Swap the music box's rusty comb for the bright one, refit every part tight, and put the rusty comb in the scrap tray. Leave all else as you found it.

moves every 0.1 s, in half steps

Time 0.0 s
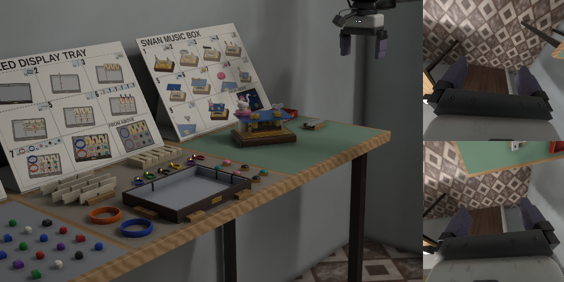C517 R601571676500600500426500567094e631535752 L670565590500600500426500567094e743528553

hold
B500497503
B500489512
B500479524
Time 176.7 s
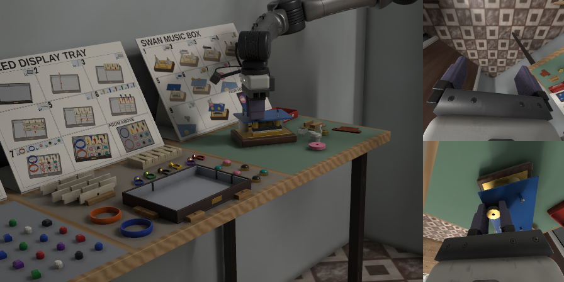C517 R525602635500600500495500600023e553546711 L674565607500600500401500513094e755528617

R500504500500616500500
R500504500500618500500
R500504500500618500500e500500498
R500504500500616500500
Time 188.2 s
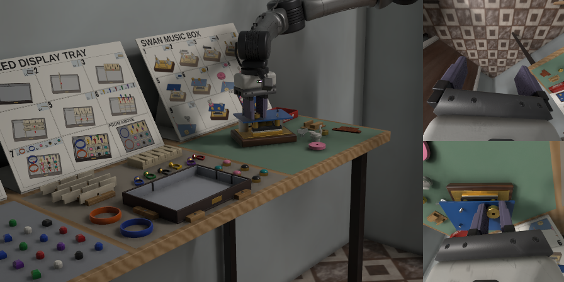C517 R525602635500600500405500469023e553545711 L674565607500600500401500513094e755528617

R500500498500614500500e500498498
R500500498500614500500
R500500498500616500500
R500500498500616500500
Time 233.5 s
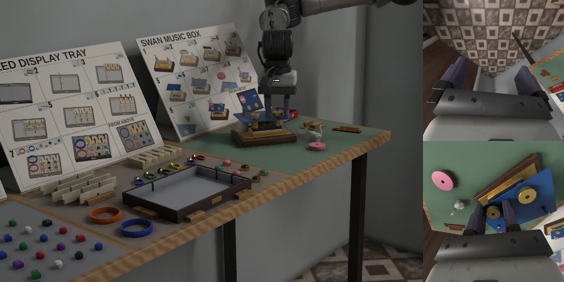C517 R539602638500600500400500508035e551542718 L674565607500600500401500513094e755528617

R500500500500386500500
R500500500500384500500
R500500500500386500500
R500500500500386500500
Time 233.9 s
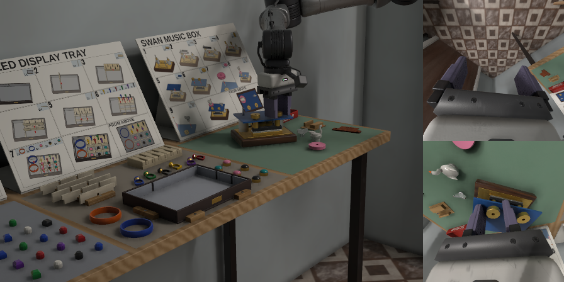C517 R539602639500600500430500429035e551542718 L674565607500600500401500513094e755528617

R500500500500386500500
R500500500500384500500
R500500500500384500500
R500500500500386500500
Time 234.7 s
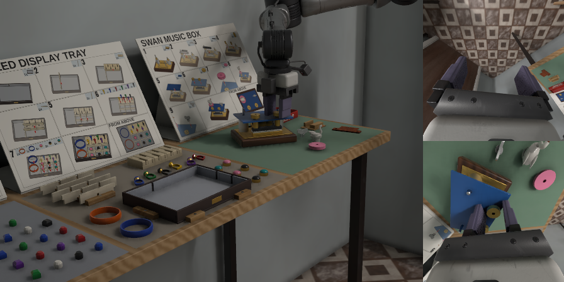C517 R539602639500600501578500438035e551542718 L674565607500600500401500513094e755528617

R500500500500476500500
hold
hold
R500500500500502500493
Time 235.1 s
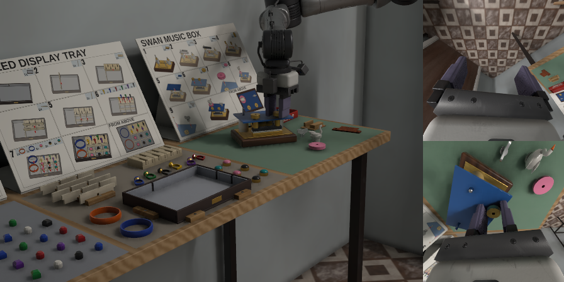C517 R539602639500600500581500441025e551542718 L674565607500600500401500513094e755528617

hold
R500500500500500500493
hold
hold
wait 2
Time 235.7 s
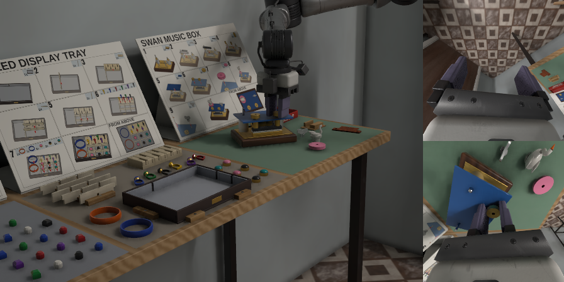C517 R539602639500600500581500441024e551542718 L674565607500600500401500513094e755528617

R500500500500550500500e500494500
R500500500500598500500
R500500500500614500500
R500500500500616500500
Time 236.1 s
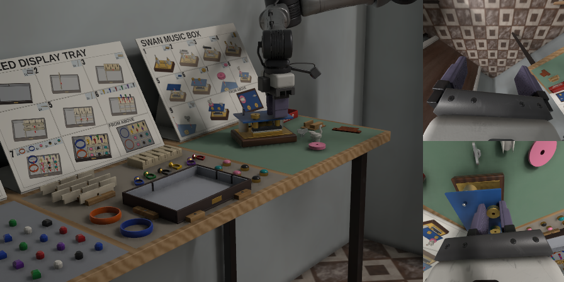C517 R539602639500600500525500403024e551542718 L674565607500600500401500513094e755528617

R500500500500616500500
R500500500500616500500
R500500500500616500500
R500500500500618500500
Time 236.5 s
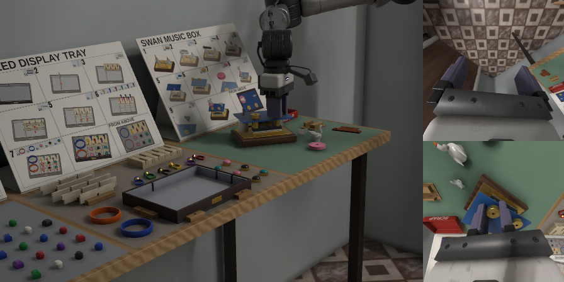C517 R539602639500600500450500413024e551542718 L674565607500600500401500513094e755528617

R500500498500618500500
R500500498500616500500
R500500498500616500500e499498496
R500500498500616500500
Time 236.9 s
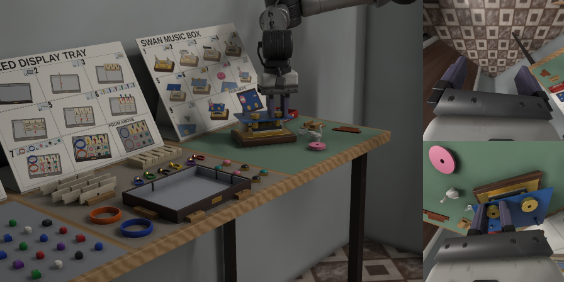C517 R539602639500600500400500495024e551542718 L674565607500600500401500513094e755528617

R500500498500616500500
R500500498500616500500
R500500498500616500500
R498500498500618500500
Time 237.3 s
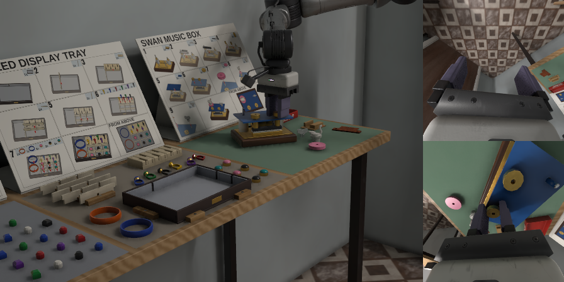C517 R539602639500600500433500574024e551543719 L674565607500600500401500513094e755528617

R498500498500616500500
R498500498500612500500
R498500498500596500500e499498496
R498500498500580500500
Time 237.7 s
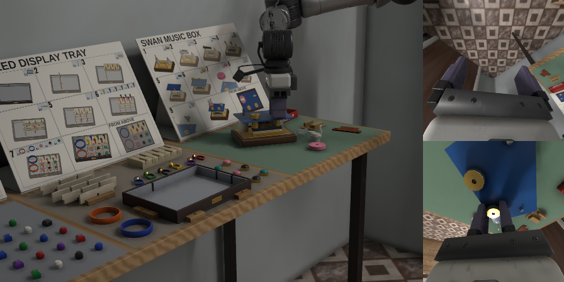C517 R539602639500600500505500600024e551543718 L674565607500600500401500513094e755528617

R498500498500572502500
R498500500500568502500
R498500500500568500500
R498500500500564500500
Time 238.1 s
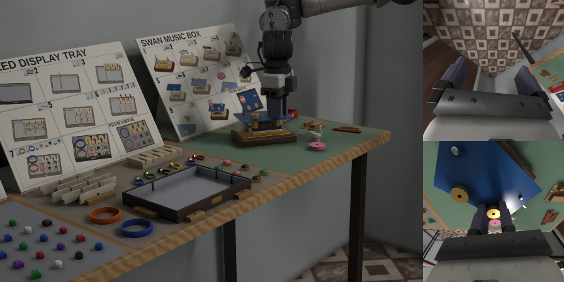C517 R539602639500600500554500584024e551543718 L674565607500600500401500513094e755528617

R500500500500540500500
hold
hold
R500500498500506500490
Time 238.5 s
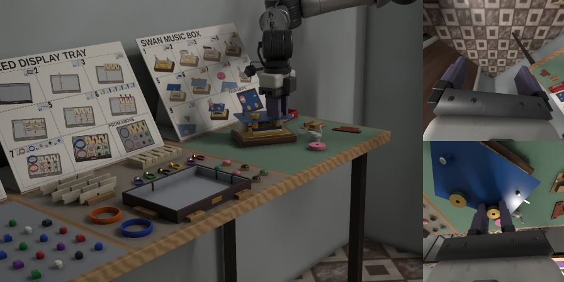C517 R539602639500600500563500577024e551543718 L674565607500600500401500513094e755528617

R500500498500512500500
hold
hold
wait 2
R500500498500502500512
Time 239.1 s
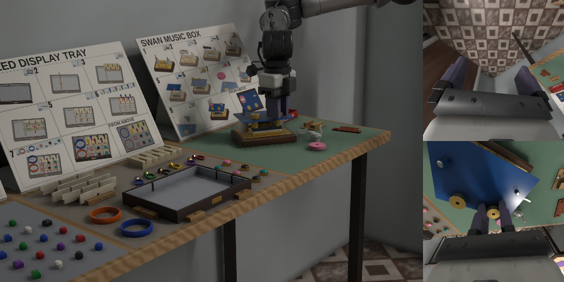C517 R539602639500600500567500574023e551543718 L674565607500600500401500513094e755528617

hold
hold
hold
hold
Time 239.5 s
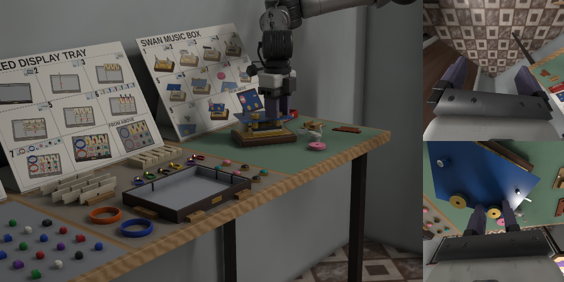C517 R539602638500600500567500574035e551544718 L674565607500600500401500513094e755528617

hold
hold
hold
R500488500
R502474500500498500515
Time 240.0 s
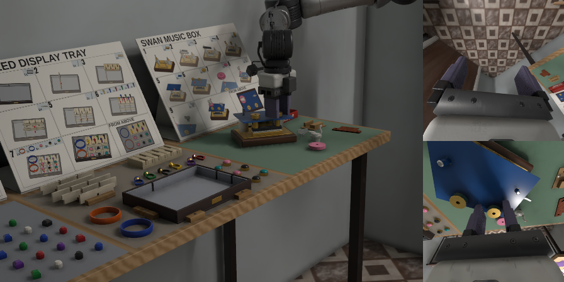C517 R539601638500600500567500574035e551543718 L674565607500600500401500513094e755528617

R509470494500494500500
R521478485500488500500
R540496469500480500500
R557514459500472500500
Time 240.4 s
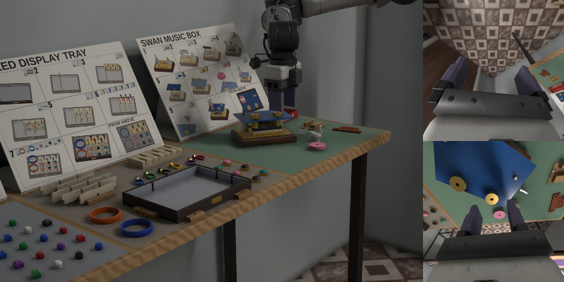C517 R542596636500600500562500578050e552544716 L674565607500600500401500513094e755528617

R564530454500468500500
R564540454500466500500
R559544459500470500500e516530462
R548542465500476500500e515526466
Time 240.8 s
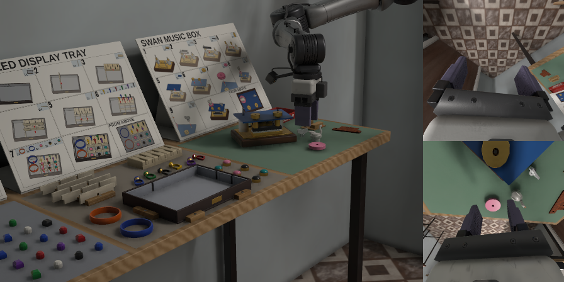C517 R558605625500600500539500592050e555552707 L674565607500600500401500513094e755528617

R532534477500484500500
R518526488500490500500
R507516496
hold
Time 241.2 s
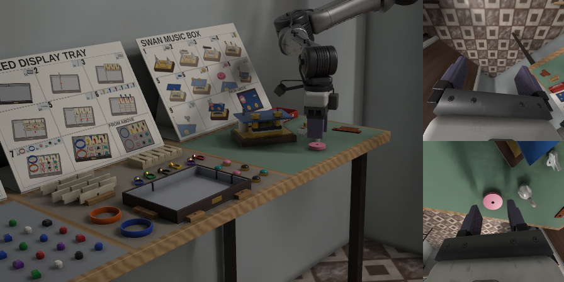C517 R562611622500600500531500595050e557556703 L674565607500600500401500513094e755528617

hold
hold
R500518498
R500536498
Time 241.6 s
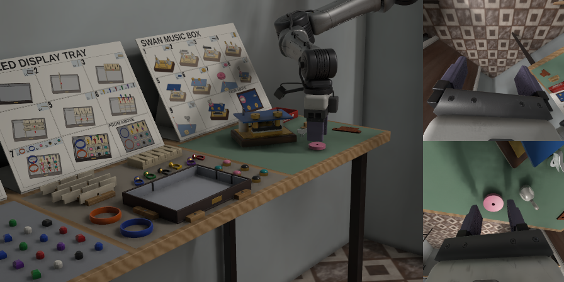C517 R562613621500600501531500595050e558557702 L674565607500600500401500513094e755528617

R500536500
R500524500
R500516500
R500512500
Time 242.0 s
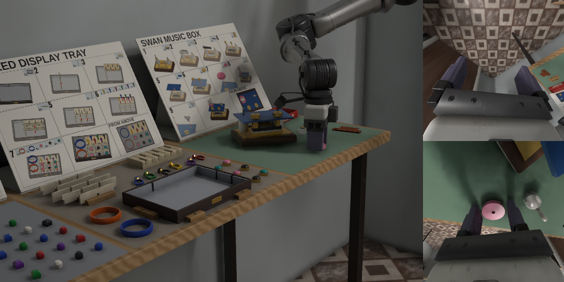C517 R562619621500600501531500595050e559559702 L674565607500600500401500513094e755528617

hold
hold
R500500500498500500460
R500500500500500500460
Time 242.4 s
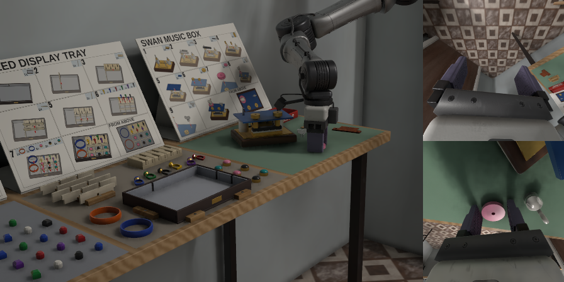C517 R562619622500600500531500595050e559559702 L674565607500600500401500513094e755528617

R500500500500500500460
R500500498500500500460
R500500500500500500460
R500500500500500500490
R500500500500500500490
R500500500500500500490
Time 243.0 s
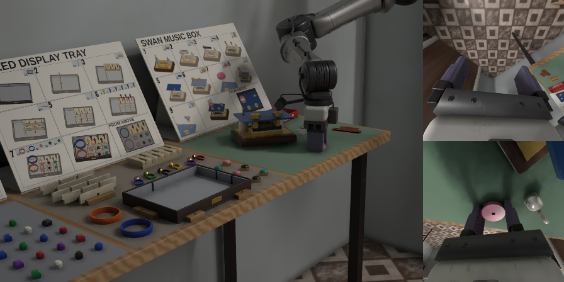C517 R562619621500600500531500595041e559560702 L674565607500600500401500513094e755528617

hold
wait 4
R500482500
R498462500
R489438504
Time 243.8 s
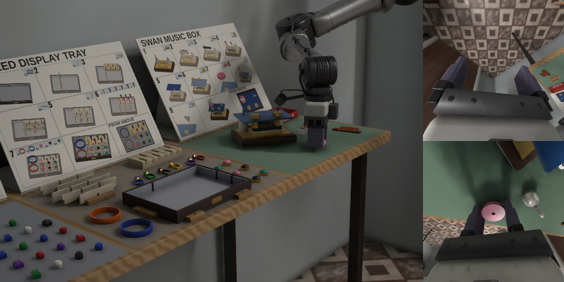C517 R562616622500600500531500595041e558558702 L674565607500600500401500513094e755528617

R474424514
R450424525
R430434536
R417450544
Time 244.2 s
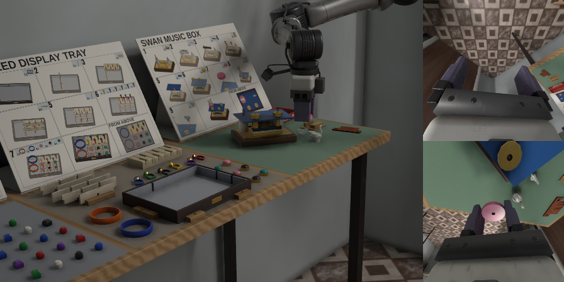C517 R552599627500600500531500595041e554549708 L674565607500600500401500513094e755528617

R410466548
R405480551
R405486551
R408494548
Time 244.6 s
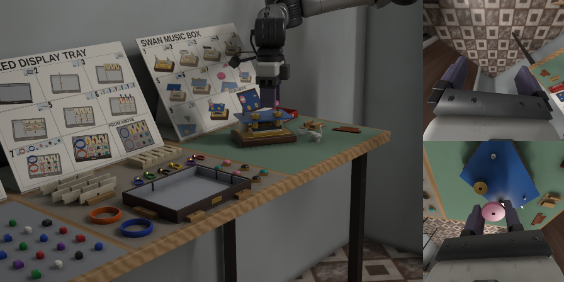C517 R532594638500600500531500595041e551542717 L674565607500600500401500513094e755528617

R417502542
R439506531
R461508521
R482506510
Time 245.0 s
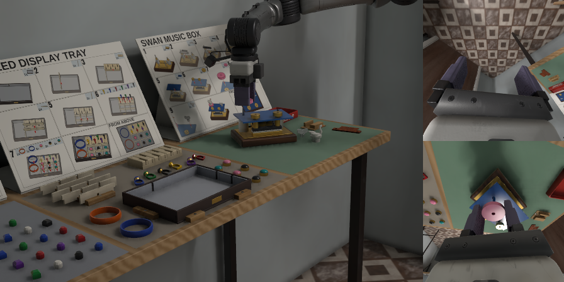C517 R519594645500600500531500595041e551540719 L674565607500600500401500513094e755528617

hold
hold
hold
R500504500
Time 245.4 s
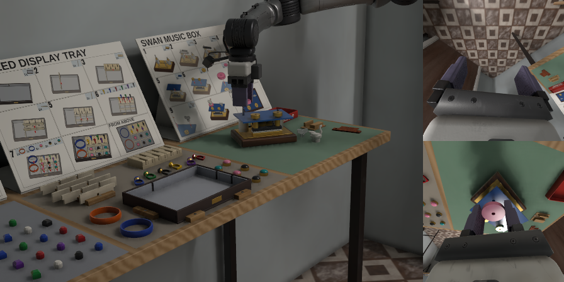C517 R517595645500600500531500595041e551540720 L674565607500600500401500513094e755528617

R502510500
R502518500
R500518500
R500512500
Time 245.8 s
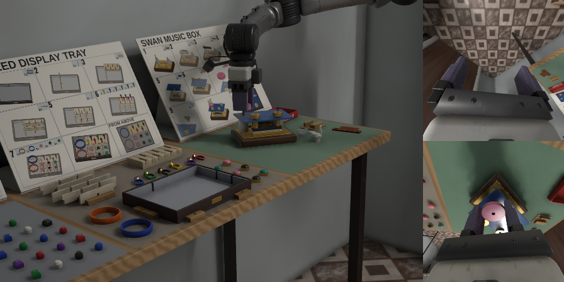C517 R517598645500600500531500595041e551541719 L674565607500600500401500513094e755528617

hold
hold
hold
R500508500
R500518500
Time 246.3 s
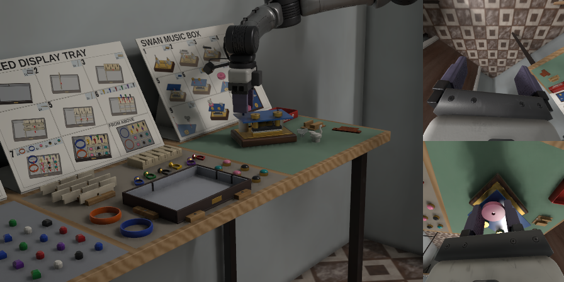C517 R517600645500600500531500595041e551542719 L674565607500600500401500513094e755528617

R500518500
R500512500500500500510
R500506500500500500509
hold
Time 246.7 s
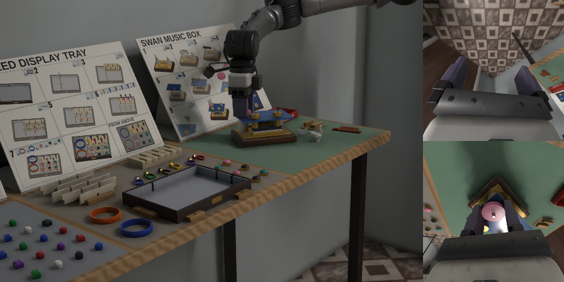C517 R517602645500600500531500595041e551543719 L674565607500600500401500513094e755528617

hold
hold
hold
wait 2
R500486500
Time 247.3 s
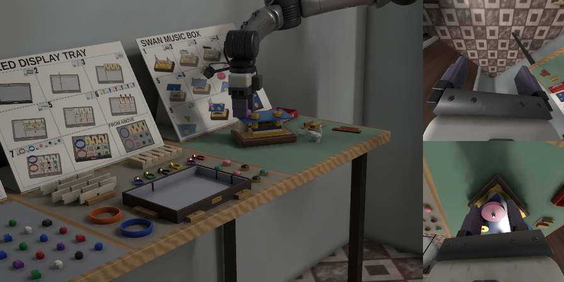C517 R517602645500600500531500595050e551543719 L674565607500600500401500513094e755528617

R500472500
R502462500
R508460498500496500488
R528472496500490500500
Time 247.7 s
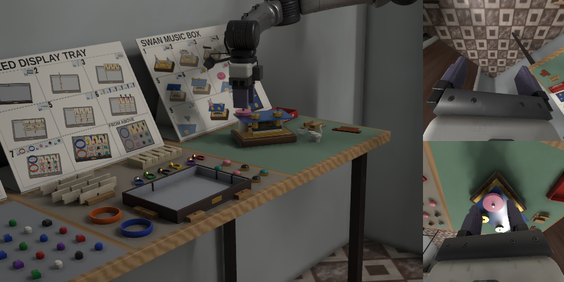C517 R518595645500600500530500595050e551540720 L674565607500600500401500513094e755528617

R553488491500482500500
R573502488500474500500
R585510488500470498500e497488507
R591514486500470498500
